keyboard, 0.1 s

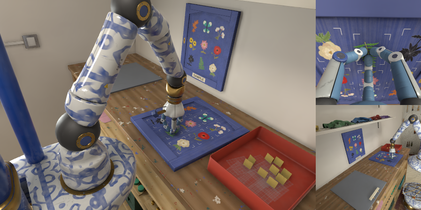R 79 563 698, 0 100 1, -5 -1 100, 7, tips 0 -12 147, 10 6 147, -10 6 147. Base. Camera 593, 2 53 85, 100 -3 0

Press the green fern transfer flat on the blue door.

> d1 s5 z4
